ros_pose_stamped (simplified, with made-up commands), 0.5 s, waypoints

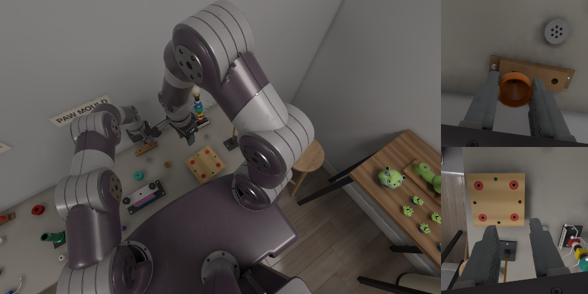R 354 -111 262, 0 0 -100, 96 28 0, 35. L 551 34 60, 1 -1 -100, -1 100 -1, 35. Base. Camera -3 -34 888, 37 -23 -90, -53 -85 0
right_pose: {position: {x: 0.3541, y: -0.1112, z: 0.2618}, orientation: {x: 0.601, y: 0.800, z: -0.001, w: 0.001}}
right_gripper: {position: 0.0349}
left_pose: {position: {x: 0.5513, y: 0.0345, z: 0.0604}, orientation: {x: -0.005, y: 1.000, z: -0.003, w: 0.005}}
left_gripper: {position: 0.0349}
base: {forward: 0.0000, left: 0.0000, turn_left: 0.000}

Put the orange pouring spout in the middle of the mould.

right_pose: {position: {x: 0.3546, y: -0.1120, z: 0.2617}, orientation: {x: 0.600, y: 0.800, z: -0.002, w: -0.002}}
left_pose: {position: {x: 0.4749, y: 0.0821, z: 0.1204}, orientation: {x: -0.005, y: 1.000, z: -0.001, w: 0.002}}
left_gripper: {position: 0.0249}
base: {forward: 0.0001, left: 0.0003, turn_left: 0.000}
